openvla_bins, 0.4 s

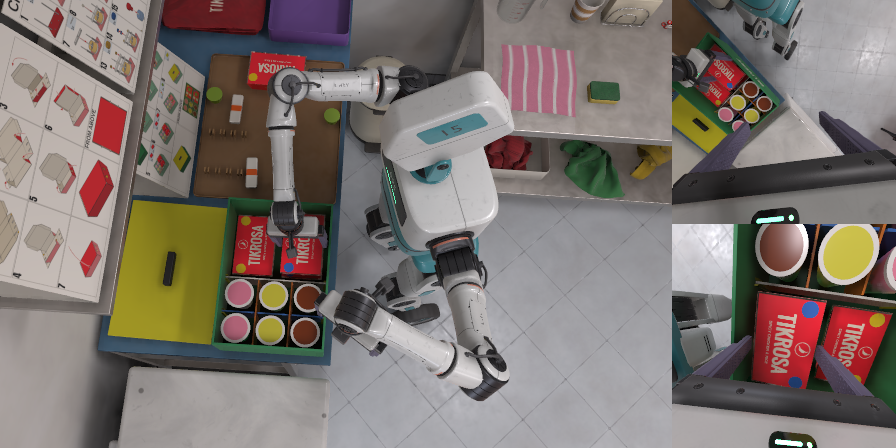R -96 51 1763, 11 30 95, -99 -2 12, 118. L 26 227 1334, -3 29 96, 79 59 -16, 128. Base. Camera 1836, 3 -29 -96

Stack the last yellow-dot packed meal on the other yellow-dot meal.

123 96 92 130 119 116 241 128 128 128 128 128 128 255 128 128 128
